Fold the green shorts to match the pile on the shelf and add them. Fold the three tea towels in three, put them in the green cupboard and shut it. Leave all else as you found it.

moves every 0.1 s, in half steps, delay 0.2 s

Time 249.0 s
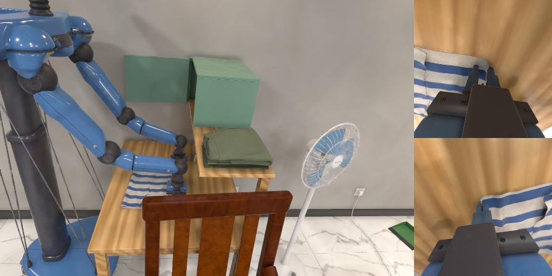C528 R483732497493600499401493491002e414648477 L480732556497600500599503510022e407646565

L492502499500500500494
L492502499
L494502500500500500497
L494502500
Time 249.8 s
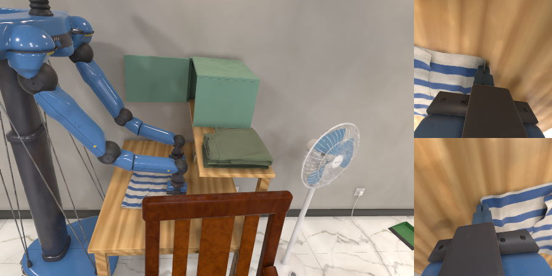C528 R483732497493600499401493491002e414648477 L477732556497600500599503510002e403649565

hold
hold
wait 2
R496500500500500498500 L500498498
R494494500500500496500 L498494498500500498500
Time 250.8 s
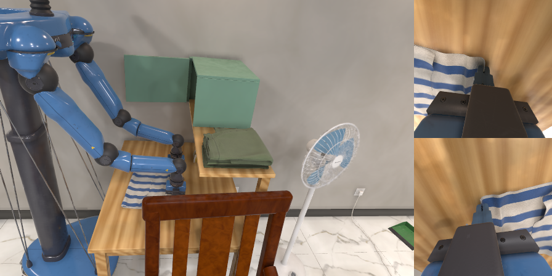C528 R482730496496600499400496491002e410651476 L476730556498600500599502510002e400651565

R488480499501500492500 L488480499501500492500
R486478499501500490500 L484478499501500492500
R480476500501500488500 L480476498501500488500
R474472498501500486500 L476472498501502486500
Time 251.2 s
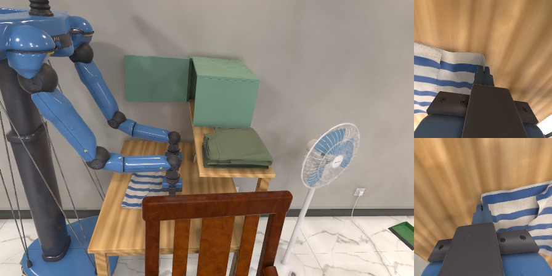C528 R479726496503600500400503491002e402655474 L474726556504600501599496510002e394654566

R472468496501500484500 L474470498501502486500
R472470496501500486500 L474470498501500486500
R472472496501500486500 L472472498501500486500
R472472498501500486500 L472474498501500486500
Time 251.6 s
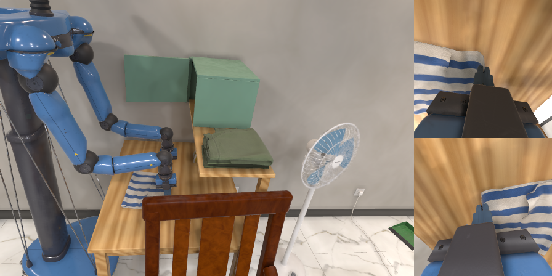C528 R474720496514599501401514491002e390659471 L469720555514599501599486509002e382659567

R468472498501502488500 L470474496503502488500
R464472497501502488500 L466472497501502488500
R462474495501500488500 L462472497501500488500
R460474495501500490500 L462474497501500488500
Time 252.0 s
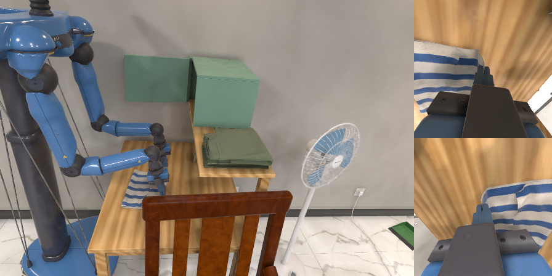C528 R466712495525597502403525492002e375662467 L462713554525597502596475508002e367662569

R458476495501500490500 L460478495501502490500
R458480497499500488500 L458482495501502490500
R456488497499500490500 L458490497501500490500
R454498495501502492500 L458498495501500492500
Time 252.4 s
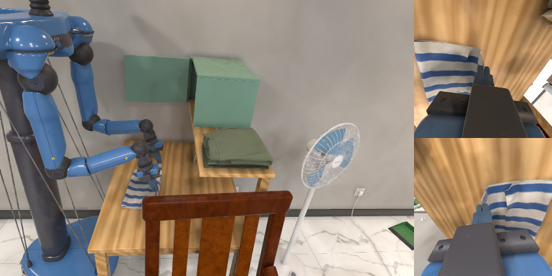C528 R458707494532595503406532493002e366663464 L454708554533594503594467508002e357663570

R456510495502500494500 L458508495500502494500
R458518495500500494500 L460516497500502494500
R460520497500500494500 L462520497500500494500
R462522497502500496500 L462522495500500494500
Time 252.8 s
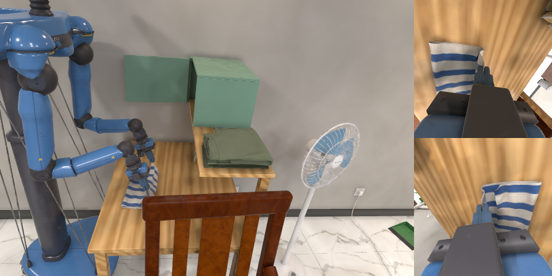C528 R448707493538592503408539493002e354662458 L444707553539592503592461507002e345662574

R464522497502500496500 L464522497
R464524497500500494500 L468522496502500496500
R468522496 L472522496502500496500
R474520498502500498500 L476520498
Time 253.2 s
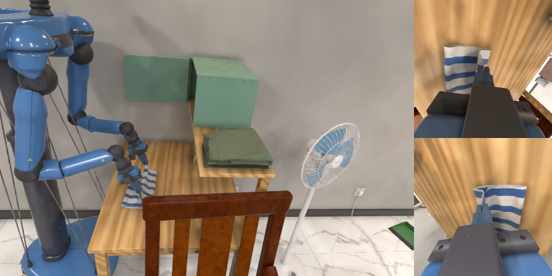C528 R439711493542591503410542493002e345660452 L436712552542591503590458507002e336661578

R478520498502500498500 L478520500500500498500
R480520498500500498500 L480520498
R480520498500500498500 L480520498500500496500
R480520498 L480520500
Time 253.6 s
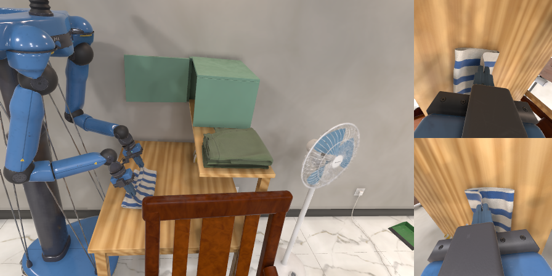C528 R433716492544590503411545493002e340658447 L430717552544590504589456506002e331659581

R480520498500500498500 L480520498
R480520498 L482520497500502498500
R484516499500500498500 L486516499
R488512499 L490512499
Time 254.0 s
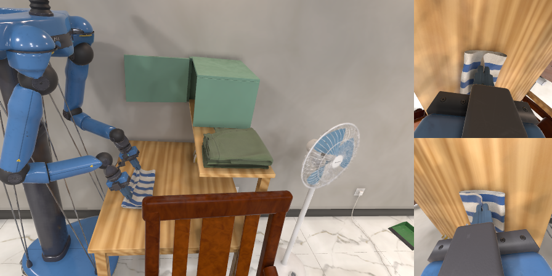C528 R429721491546589503411546493002e338656443 L425721551546589503589454507002e328658585

R490512499 L490510499
R490512499 L490510499
R492510499 L490510501
R492510501 L492510501
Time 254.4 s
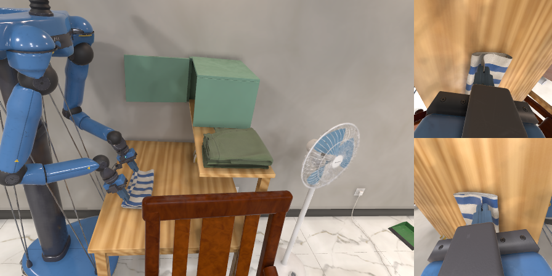C528 R426724491546589503412546493002e337655441 L423724551547588503588453506002e326657586

R492508501 L494510498
R494506500 L496506498
L498502500
hold
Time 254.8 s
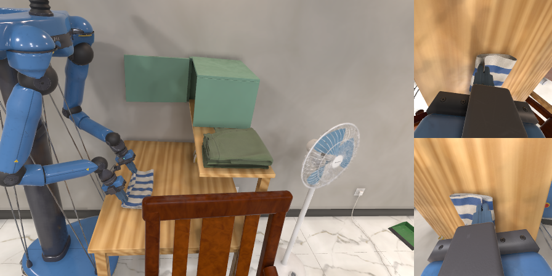C528 R424727491546589503412546493002e337655439 L421727551547588503588453506002e326656588

hold
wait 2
R498500498500500506510 L498500500500500506510
R496500498499500514516 L496500500499500514516
R494498500498500522500 L492498499498502522500
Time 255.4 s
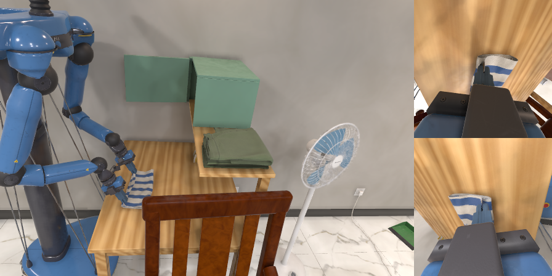C528 R423727491546589503411546493002e337655440 L420727551546589503589454506002e326657587

R490498499498500530525 L488498499498502530525
R484500497498500532500 L486500497498502532500
R480500498496500532509 L480500498498500532517
R474500500498500528500 L474500496498500528500
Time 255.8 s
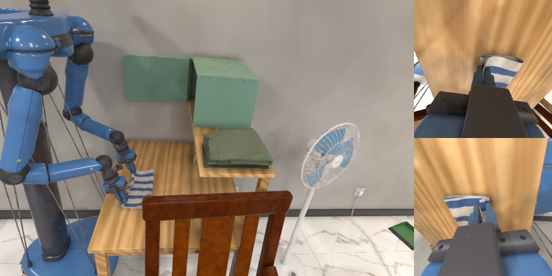C528 R421727491528596502404528493027e340658447 L418727551529596502596471505020e330659582

R470498498498500524505 L471500494498500524506
R472496498499500514500 L471496494499500516500
R478492502500500506508 L478490496500500506508
R492484503500500498500 L494484494500500498500
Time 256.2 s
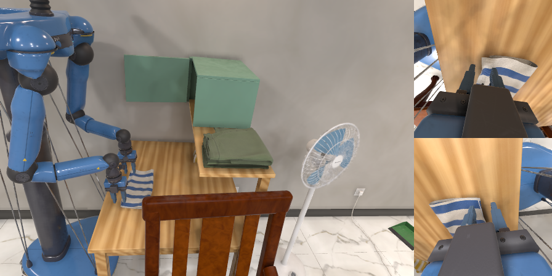C528 R416727490510600501401510492036e342659449 L413727550510599500599490505036e334660580

R508478505500500494500 L510480497502500494500
R522484504 L522484500502500494500
R528494504500500496500 L528492502
R524498502 L526498502500500498500
